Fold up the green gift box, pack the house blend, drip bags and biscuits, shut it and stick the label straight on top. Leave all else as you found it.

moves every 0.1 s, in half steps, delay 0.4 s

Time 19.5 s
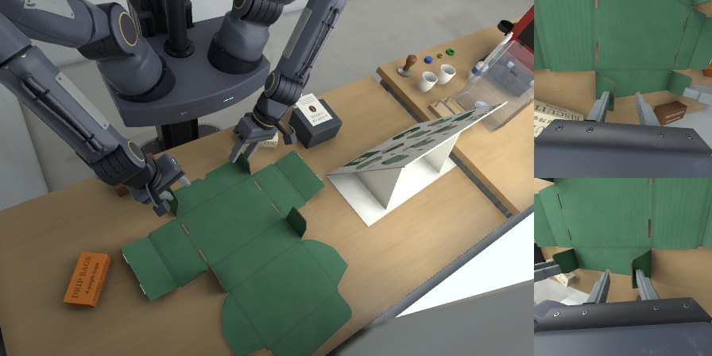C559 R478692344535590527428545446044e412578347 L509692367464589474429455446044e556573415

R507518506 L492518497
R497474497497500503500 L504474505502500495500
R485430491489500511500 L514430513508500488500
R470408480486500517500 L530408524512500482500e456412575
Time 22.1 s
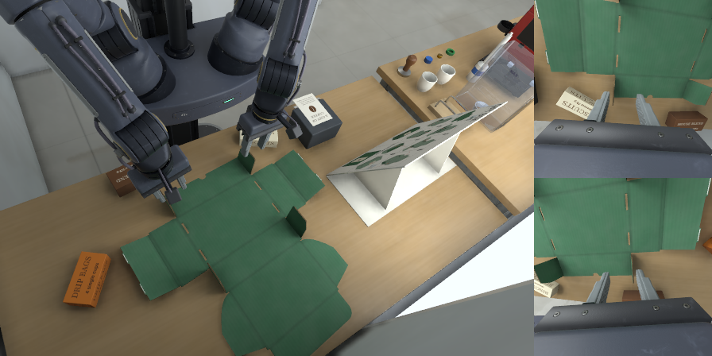C559 R474676335511599508422514439044e421563361 L519676369489599492420486442044e538559424

R547502508495464493500 L497510514494540496539
R548500510495462493500 L498508512496540495500
R548500510495464493500 L500510511497538497500
R550500509495462493500 L498510510497540497500
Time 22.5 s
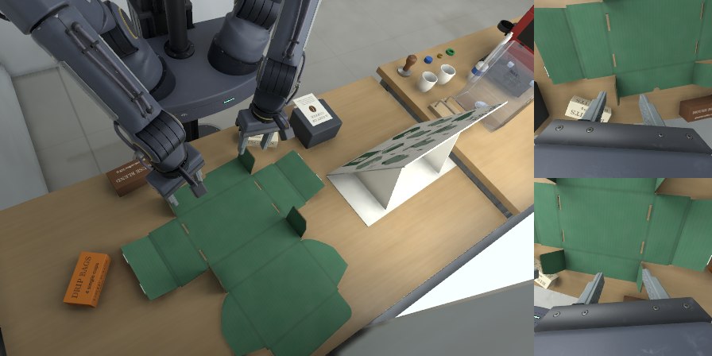C559 R484676336513599509440515421079e425565358 L518678371489599492407487465070e541560424

R550500509495462493500 L498512510497540497500
R548500510495462493500 L499512507496540495500
R548500510494464492500 L499512509497540497500
R546502511494464492500 L499512507497540497500
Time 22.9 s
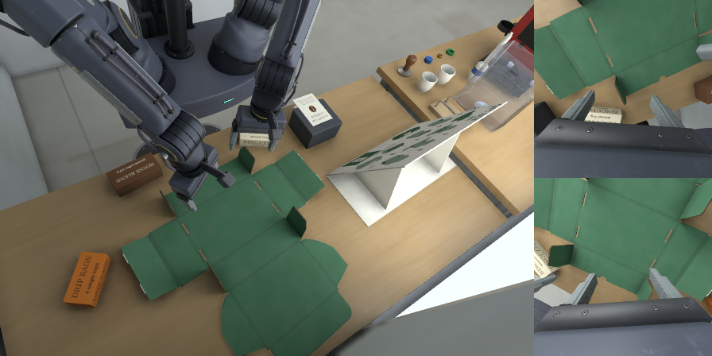C559 R494676338515598509464514408090e429568354 L518680373489599492401488494094e543561423

R548504510495462493500 L499512507495540498500
R546506511495462493500e521528473 L500512504494538496500
R545508513495464493500 L500512504496538495500
R542514512495464493500 L499514503496540495500
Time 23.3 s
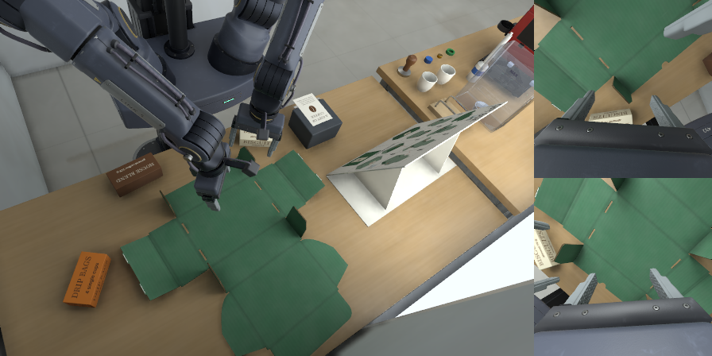C559 R503677340518598510490512401090e433571350 L518683374489599493403491523094e546563422

R540518513495464493500 L501514502497540497500
R535526515495462493500 L501514502497540497500
R529532516495462493500 L501512502495540498500
R522538515495464493500 L498514501494538496500
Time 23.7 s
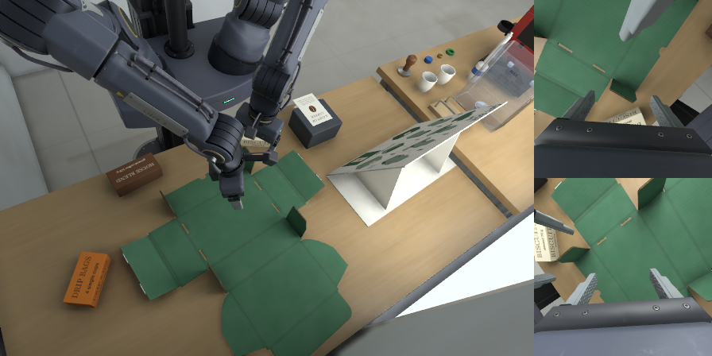C559 R513679342519598512517508402090e438576346 L518686375490599493413495549094e547565420

R514542513495464493500 L498518501496536495500
R509550511497468493500 L498528501497528497500
R506558508498474494500 L500542500
R505562507497484497500 L501538502
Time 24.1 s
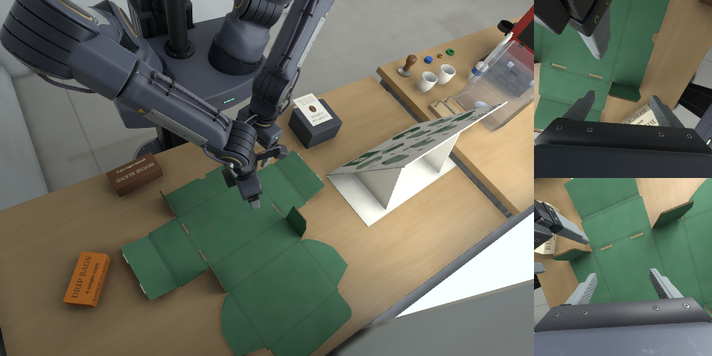C559 R519685345520597514543504410090e444583341 L518689375490599492430498572094e550567417

R502556504497492499500 L501520502
R502544504 L501504502500500500500
R499530503
R498524501
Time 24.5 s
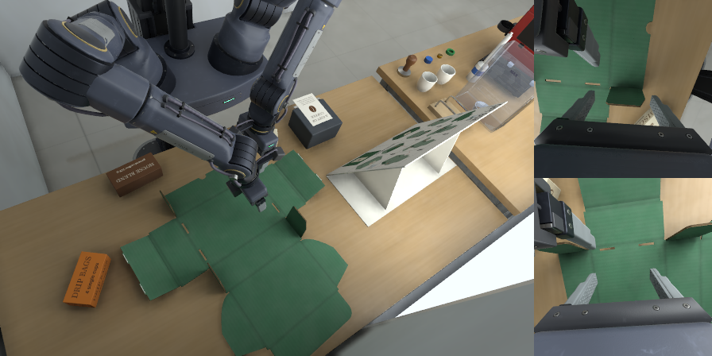C559 R521697346520597516560500420090e448591337 L518696374490599492440500580094e549571412

R498520501
R500514500 L505498496
R500514500 L513500484
L517494478
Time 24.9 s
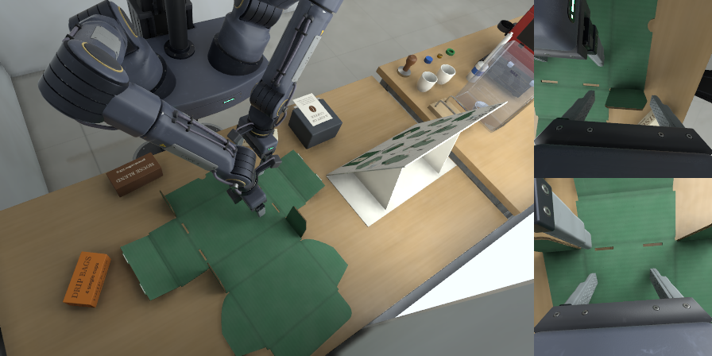C559 R521705347520597516561500420090e451596335 L518697374490599492440500580094e550572411

L515484480
L515478480
R499514503 L516476476
L519476474
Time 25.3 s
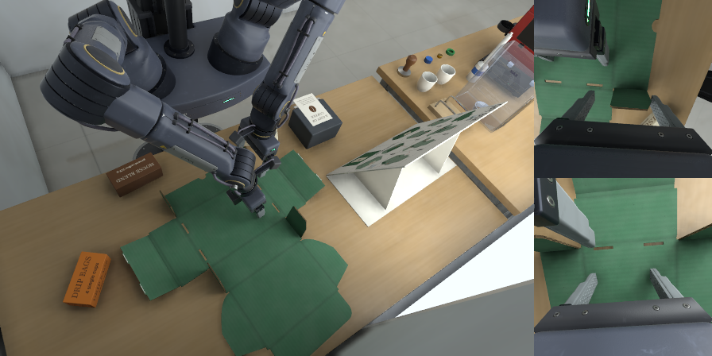C559 R521705347520597515560500420090e451596335 L520696372490599493440499580095e552573411

L520478472
L523480468
L526484465
L527490462
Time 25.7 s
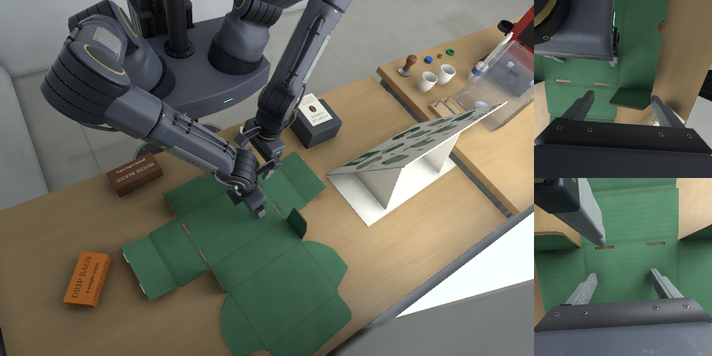C559 R521705346521597515560500420089e451596335 L522692369489599494440498580096e555573414

L529498461
L530504459
L531512461
L528518464
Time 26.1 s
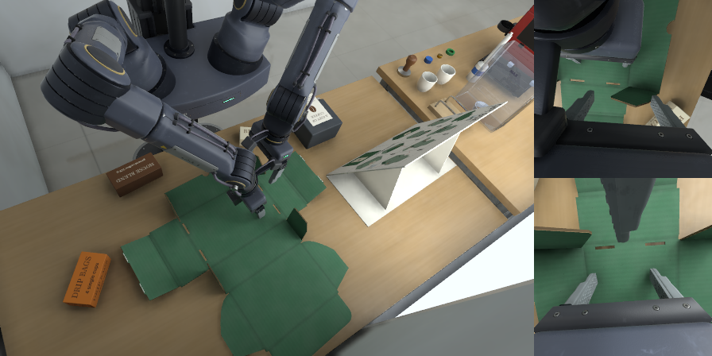C559 R521705346521597515560500420089e451596335 L527688363488599495440497580096e558574415

L526524469
L518526477
L508526488
L500524496
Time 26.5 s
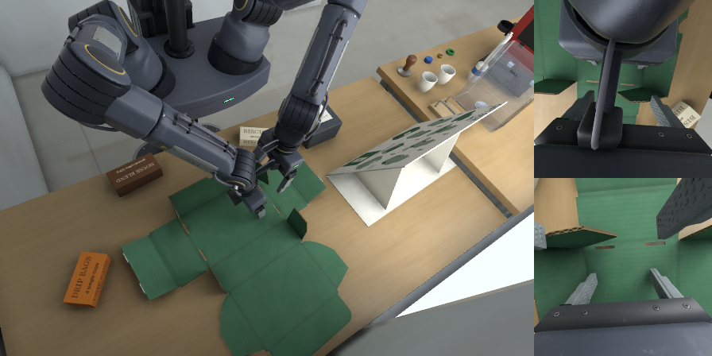C559 R521705346521597515560500420089e451596335 L532687355488599494440497580095e561577413

hold
hold
hold
R497470503
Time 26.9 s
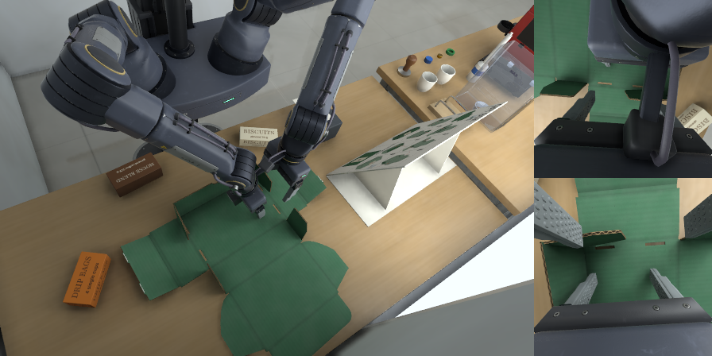C559 R521705346520597515560500420089e451596335 L535689351488599494440498580093e562580411

R497424503
R500388504
R494390511
R477440534e465460519
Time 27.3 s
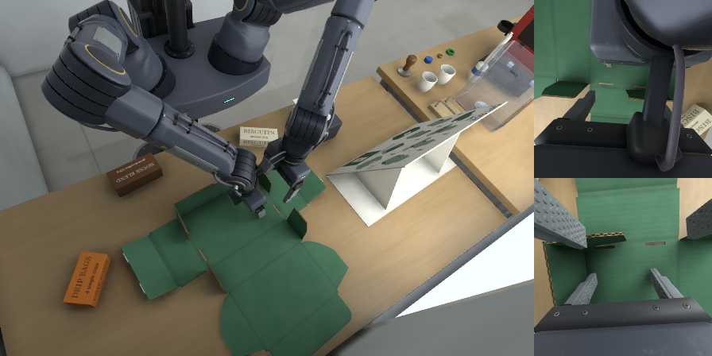C559 R521704346520597516560500420090e451595336 L535689351488599494440498580092e561580411

R463492551
R470552541
R487584516
R497586503
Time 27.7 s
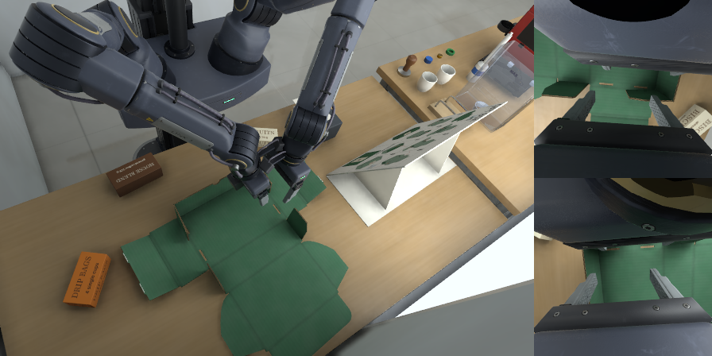C559 R519685349521597515560499420090e443583341 L535689351488599493440498580093e561580411

R500564500
R502540499
R502528499
R501520497
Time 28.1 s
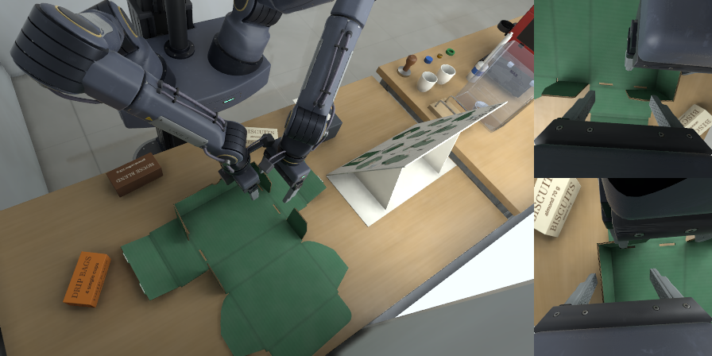C559 R515698354520597516560500420090e447588339 L535689351488599493440498580093e561580411

R501520497500500500490 L496514506
R503514497 L507490497
R504514494 L522466480
L540464452
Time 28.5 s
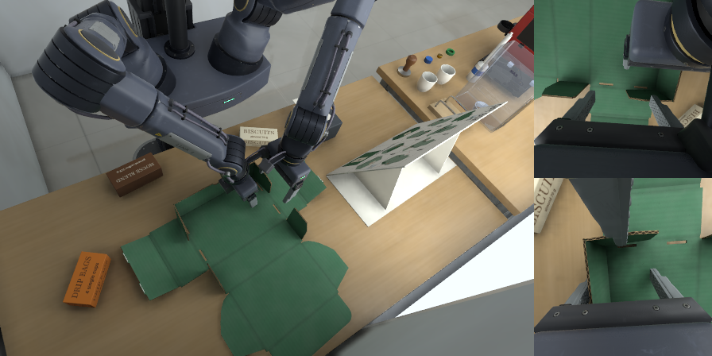C559 R516705353521597515560500420089e450592337 L535689351488599493440498580093e561580411

L550480433
L556500424
L554508427
L539534449
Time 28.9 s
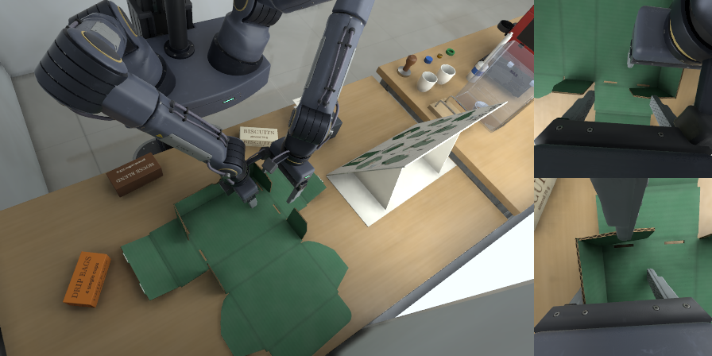C559 R517705353522597514560498420080e451592337 L539684347490599493440500580094e562580412

L520558472
L509562490
L500548500
L490526513
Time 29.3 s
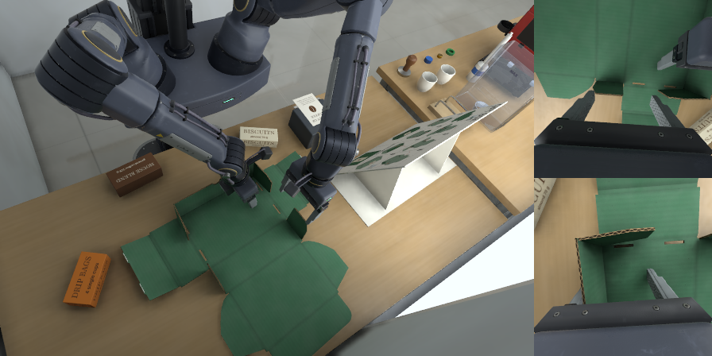C559 R517705353522597514560498420079e451592337 L549686333489599493440499580094e564589405

L482508523
L482490525
L481482528
L480480530
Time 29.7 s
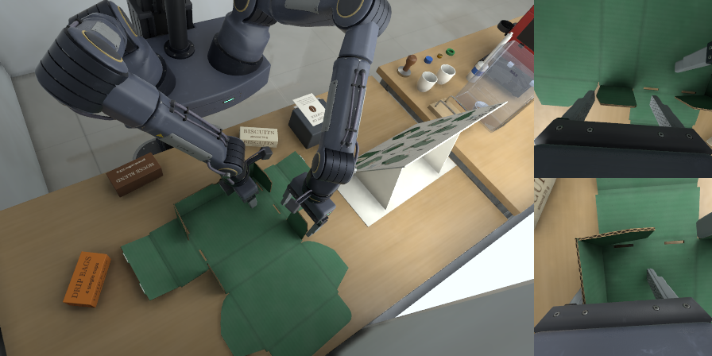C559 R517705353522597514560498420079e451592337 L550696332490599492440500580095e564595401

L478482531
L475484533
L474486535
L473488538e502484514
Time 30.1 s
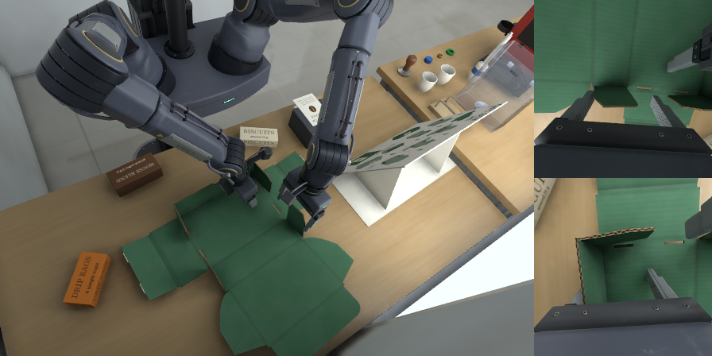C559 R517705353522597514560498420079e451592337 L548693335491599490440502580096e564590404

L472492540
L471496543
L469500544
L469506544
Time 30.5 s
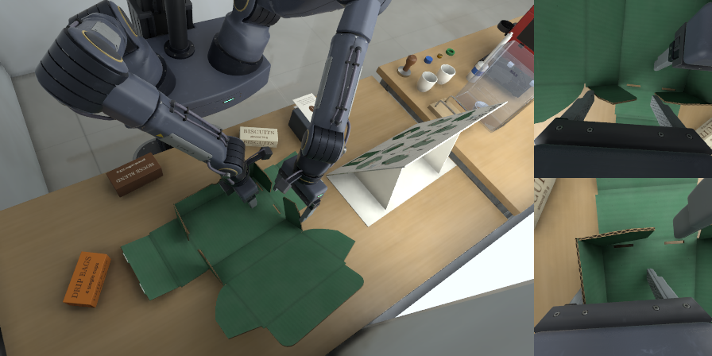C559 R517705353522597514560498420079e451592337 L544689340491599490440502580096e563584408

L472512540
L475516537
L479518533
L479522527
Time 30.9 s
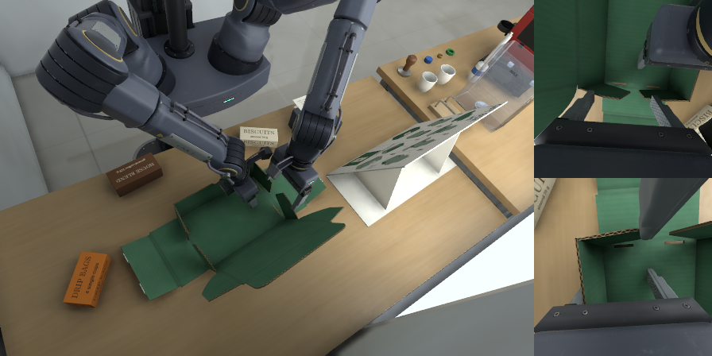C559 R517705353522597514560498420079e451592337 L538688347491599490440502580095e562580411

L481524521
R500512500 L484526518
hold
hold
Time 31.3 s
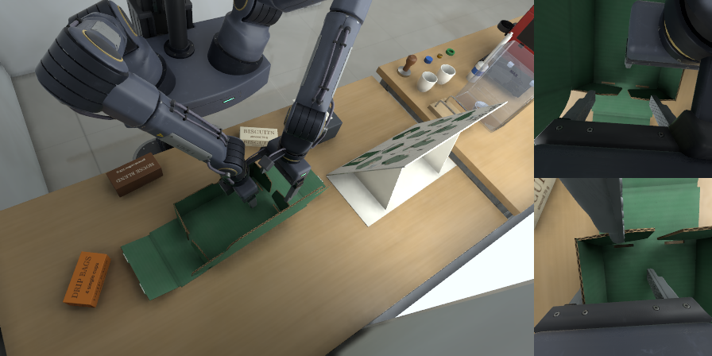C559 R517705353522597514560498420080e451592337 L535688351490599490440502580092e561578412

hold
R499490503503500503518 L494524516504500498484
R497466503
R498428505
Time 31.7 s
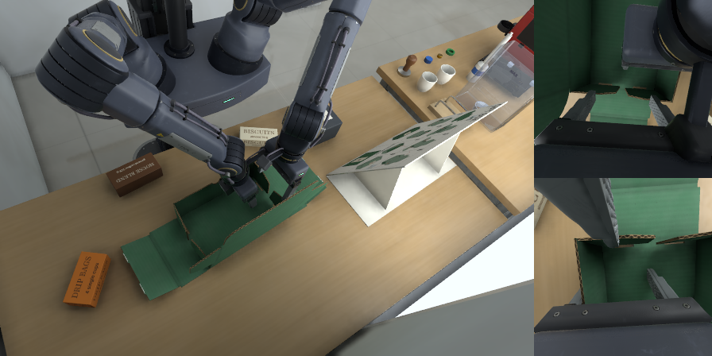C559 R517705353522597514560498420080e451592337 L534688351489599491440501580092e561578412

R494404502503500503500 L495524513
R489402494503506503500
R479414481505514502500
R463446464506524504500
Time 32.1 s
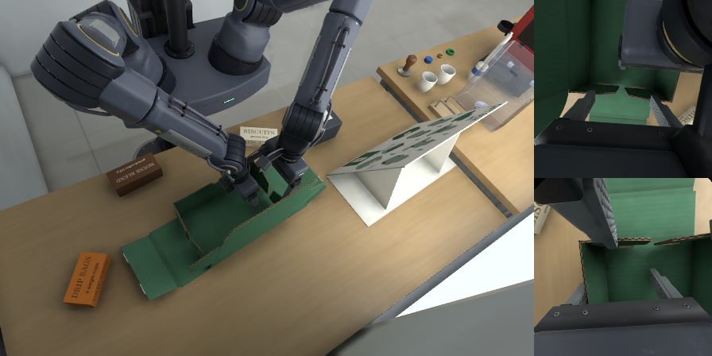C559 R516699353521597514560499420098e448588339 L534688352489599492439500580093e561578412

R448474450507532506500
R441492445507536506500e451494502
R440496441507538506500e453498503
R440496441505538507500e459498505
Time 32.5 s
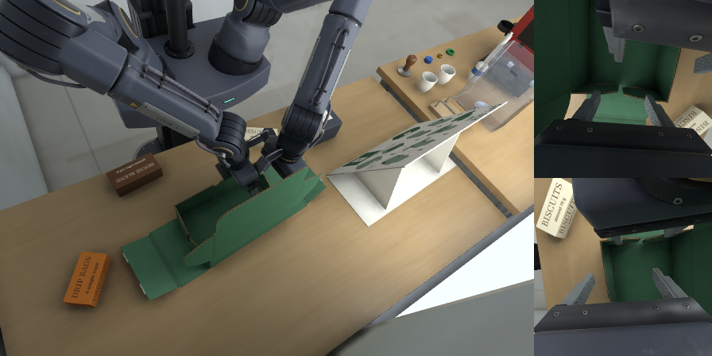C559 R512682349521597515552502415098e437579343 L534689352489599493439499580075e560579411

R441496443505536507500
R441496445507536506500
R441498445507536506460
R441498443508538508460
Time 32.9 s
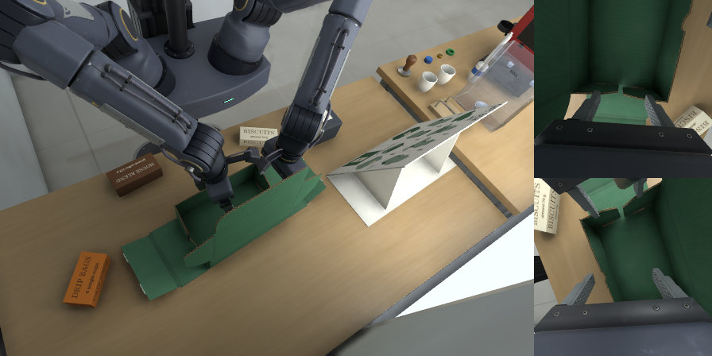C559 R500680336521597514528508404098e427578344 L534689352489599493439499580075e560579411

R442496442506538508460
R442496442505536507460
R440496441505538507460
R439496444507536506460
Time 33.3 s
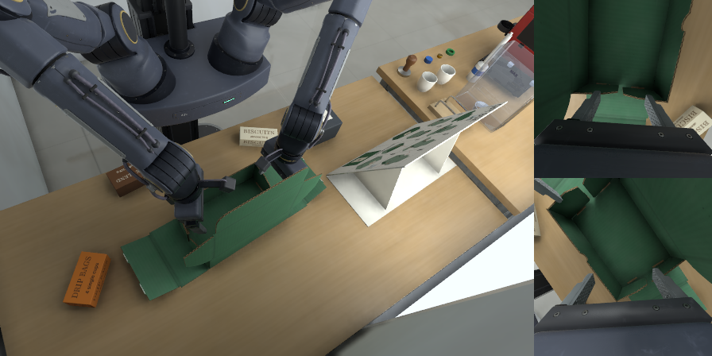C559 R488680324520597514501514401092e420577345 L533689352489599493439499580075e560579411

R441498443507538506460
R441500445507536506472
R442506446505536507500
R442516451505536507500
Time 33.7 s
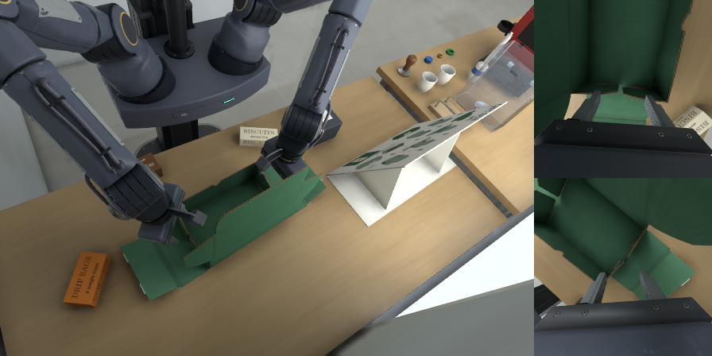C559 R476679312519597513475518405042e416577346 L533689352489599493439499580075e560579411

R444528455505538507500
R442538457507538506500
R443544459507538506500
R445546463505536507500
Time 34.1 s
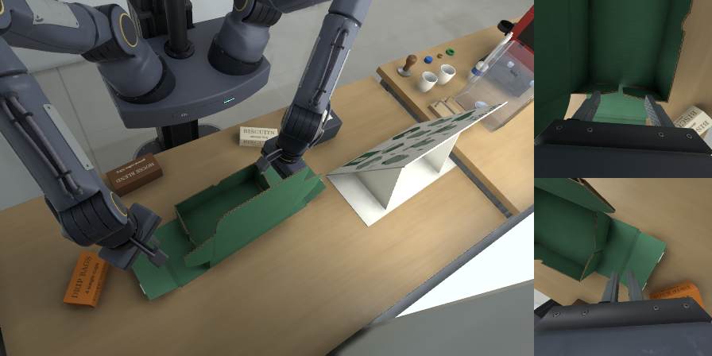C559 R464681300518598513450520416014e413580344 L533689352489599493439499580075e560579411

R448542466505534507500
R469526478502522506500
hold
hold
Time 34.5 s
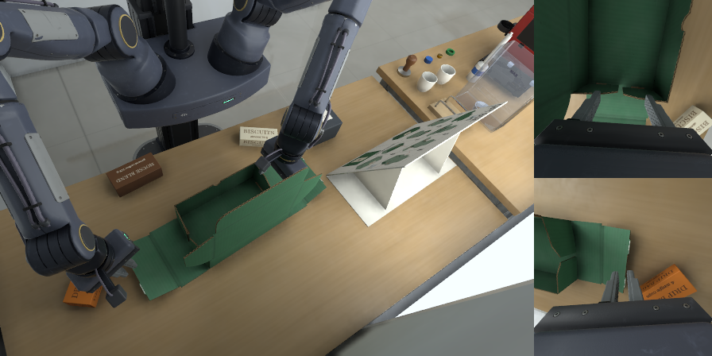C559 R452690291517598513428521434014e412586340 L533689352489599493439499580075e560579411

hold
hold
hold
R500498500
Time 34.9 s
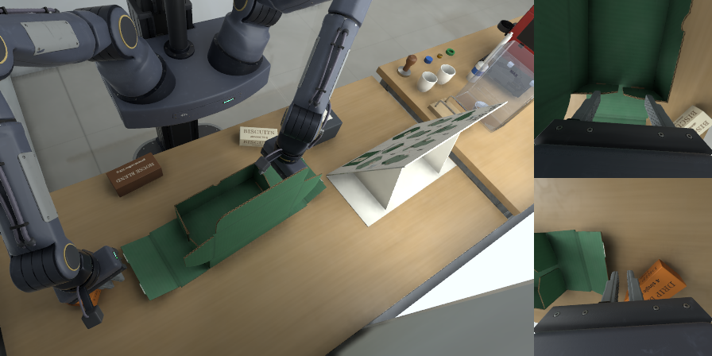C559 R449693288516598512422520441014e412589338 L533689352489599493440499580075e560579411

R500496500
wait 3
R506544508
R511580515500502500500e502546473
R521572524
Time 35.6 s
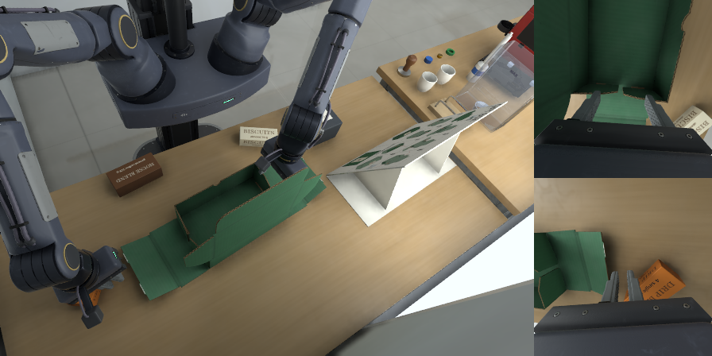C559 R448693288516598512422520441014e412589338 L533689352489599493440499580075e560579411

R529520522500502500506
R528478520495500504500
R520452515492500508516
R520436515491500510500
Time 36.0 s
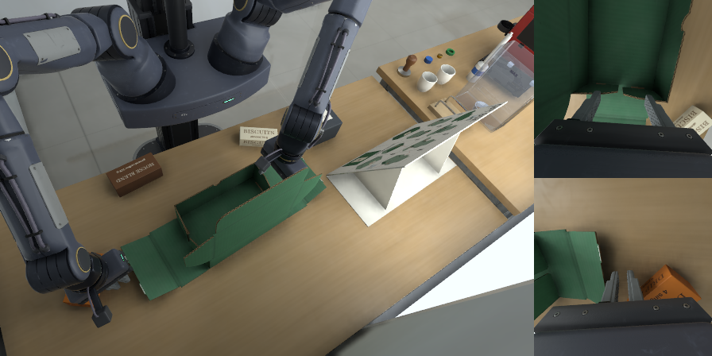C559 R451704290516598512421521442014e413595335 L533689352489599493440499580075e560579411

R524434520494500511520
R529432522493500509500
R535434526496500506517
R542440532
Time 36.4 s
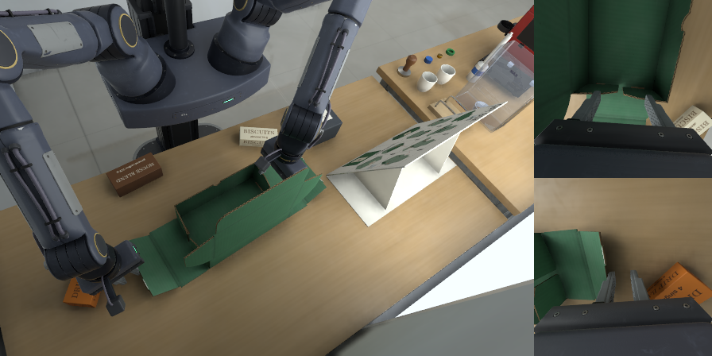C559 R455697293512599508420515441029e417587339 L533689352489599493440499580075e560579411

R551450537500500500512
R561460546500500500500
R569474549
R573490554
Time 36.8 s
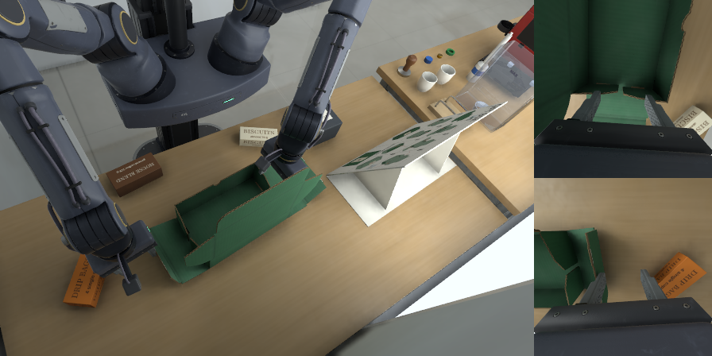C559 R462684298507600505420509441060e421577345 L533689352489599493440499580075e560579411

R576506555
R570526552
R561540546
R545546535499500503500
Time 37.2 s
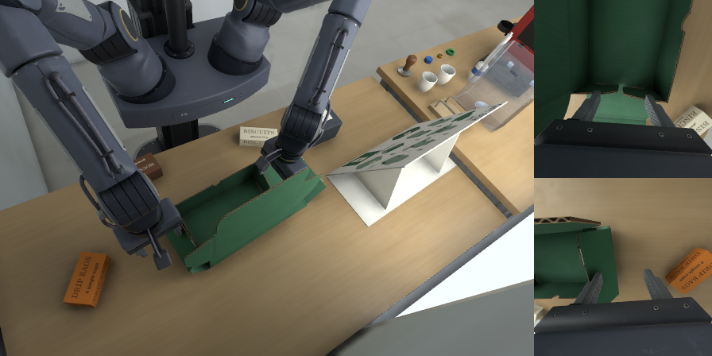C559 R475678308507600505420508441070e427572349 L533689352489599493439499580075e560579411

R529542522496498506493
R517540514493498509500
R510540509491500510484
R502544506491500510500
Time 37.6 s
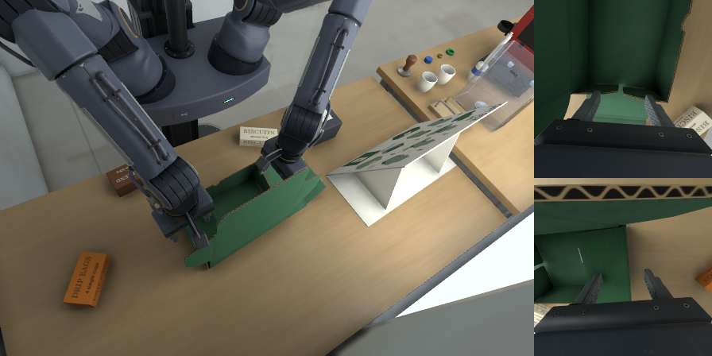C559 R488685317506600505419508441070e436574348 L533689352489599492439499580075e560579411

R498544501493500509488e536524489
R495544498493500509500e531526487
R498546501495500509492e533528486
R496540500e528524490
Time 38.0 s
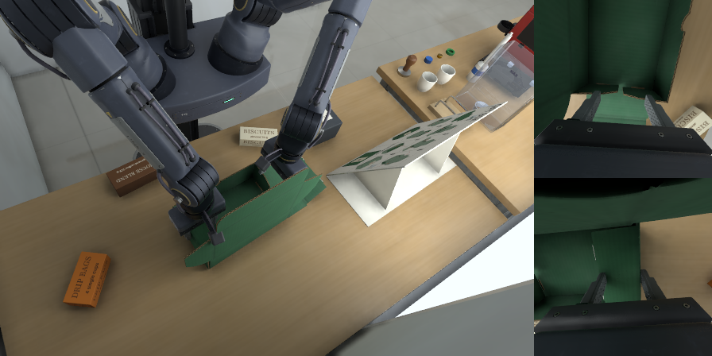C559 R490693319500600499419500441054e445577347 L533689352489599492439499580075e560579411

R496534500499500503490e520520491
R495520498499500498490
R495510498502500495490
R492496497506500493467
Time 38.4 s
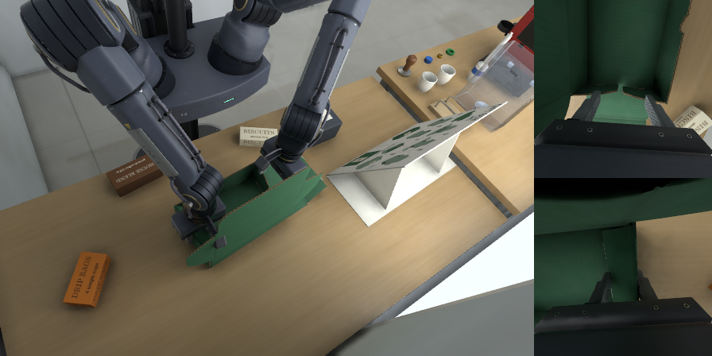C559 R489701318494600496420492441040e451581345 L533689352489599493440499580075e560579411

R489486496508500492500
R494486496504500494500
hold
L499516507499500498500
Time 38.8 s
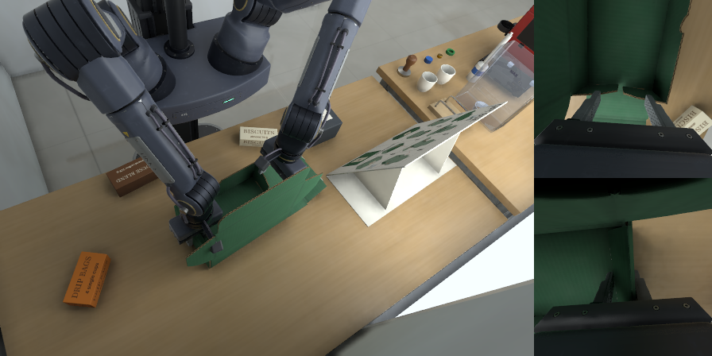C559 R487703317498600498420497441020e447582343 L533689353489599493440499580075e560579411

hold
hold
hold
hold
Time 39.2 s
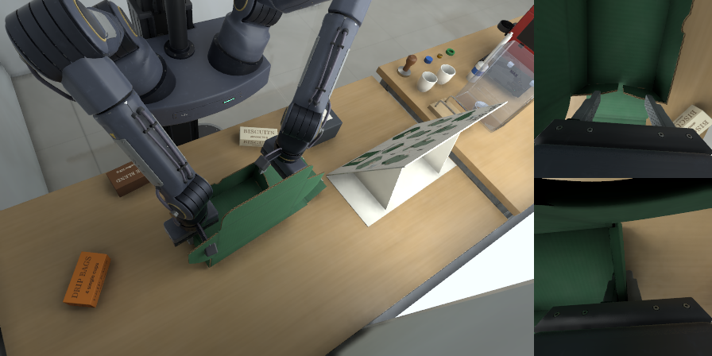C559 R486702317499600499420499441009e445582342 L533689353489599493440499580075e560579412

R501498497490500487506
R503498497478500479500
R502498495471500473500
R502498495468500472500
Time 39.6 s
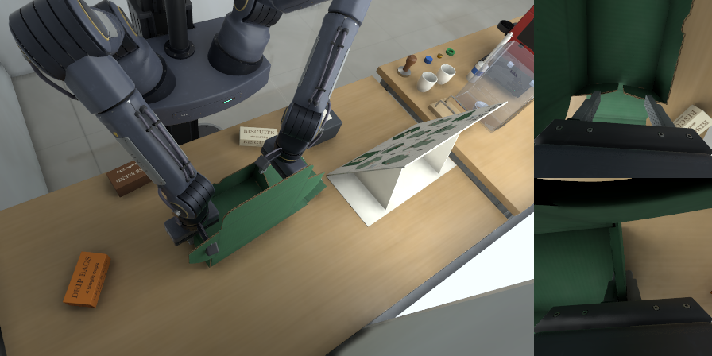C559 R486702316498600499420498441009e446582343 L533689353489599493440500580075e560578412

R503498497471500473500
R502500499473500477500
R503502501473500479506
R504500498473500479500
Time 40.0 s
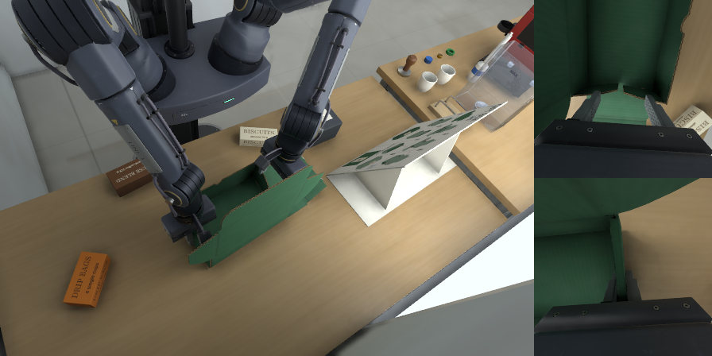C559 R487702315512598482420499440010e449576348 L533689352489599492440500580075e560579411

R503504497483500486500
R501512497e546528511
R500518500e539528505
R500526500e534532498
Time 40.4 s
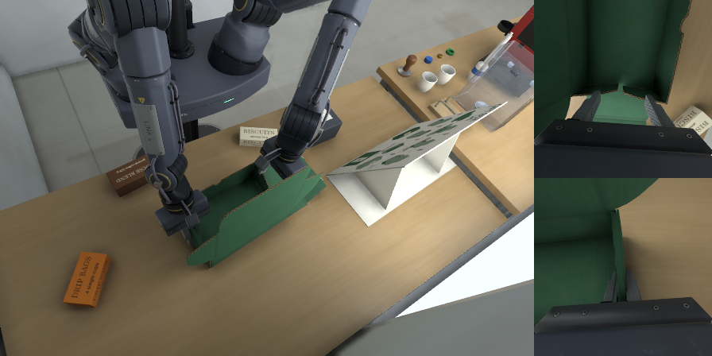C559 R487703315526590464420500440009e472576361 L533689352489599492440499580075e560579411

R500528500e526530495
Re522528495
hold
hold
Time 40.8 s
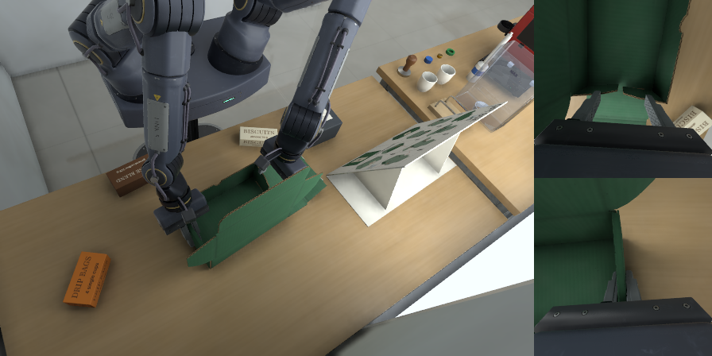C559 R487703315528588462420500440009e477579363 L533689352489599492440500580075e560579411

R500520500497500497516
hold
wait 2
R500520500
hold
